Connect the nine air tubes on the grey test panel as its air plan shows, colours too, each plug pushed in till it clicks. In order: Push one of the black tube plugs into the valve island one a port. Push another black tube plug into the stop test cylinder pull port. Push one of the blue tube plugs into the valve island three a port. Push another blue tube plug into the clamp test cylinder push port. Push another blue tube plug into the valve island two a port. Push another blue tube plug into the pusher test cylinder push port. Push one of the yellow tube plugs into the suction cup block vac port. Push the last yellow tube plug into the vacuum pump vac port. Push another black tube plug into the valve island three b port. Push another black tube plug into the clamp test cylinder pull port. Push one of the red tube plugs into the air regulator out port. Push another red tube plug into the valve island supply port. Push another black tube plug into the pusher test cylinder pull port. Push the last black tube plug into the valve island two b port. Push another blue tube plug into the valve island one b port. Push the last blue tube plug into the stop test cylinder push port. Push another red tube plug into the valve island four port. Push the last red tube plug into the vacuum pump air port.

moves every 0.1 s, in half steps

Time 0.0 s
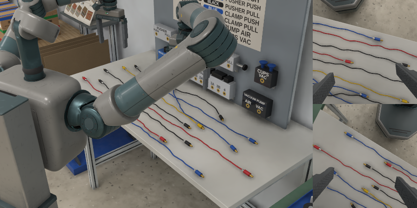C531 R522666556500600500414500552128e528592471 L442674677500600500414500552128e361618654

R497498499 L497498499
B503502496
B510507485
B520513469
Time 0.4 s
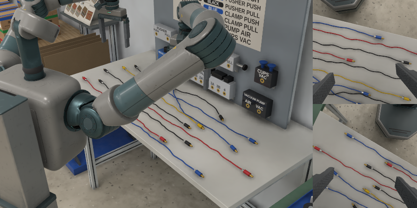C531 R523666554500600500416500554128e528592471 L447673677500600500416500554128e363618657

B530519454
L499504506 B539524443
B545528434
B549530427
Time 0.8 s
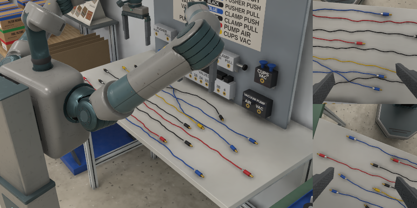C531 R528666552500600500425500566128e520592468 L471674685500600500425500566128e387619677

B550530424
B549529426
B545527432
B540524441
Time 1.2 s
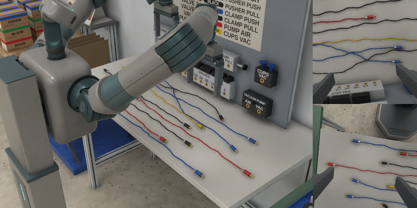C531 R535666545500600500442500581128e509592464 L510674687500600500442500581128e422618697

B532520452
B522515466
B511508482
hold
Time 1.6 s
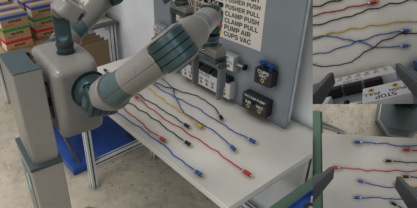C531 R537666542500600500449500586128e503592463 L524674686499600500449500586128e441618704

hold
hold
hold
hold
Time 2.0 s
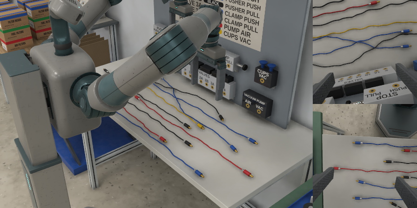C531 R537666541500600500449500586128e503592463 L524674685500600500449500586128e442618704

hold
hold
hold
hold
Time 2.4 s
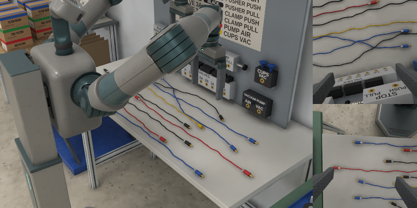C531 R537666542500600500449500586128e503592464 L524674685500600500449500586128e442618704

hold
hold
hold
R497498499
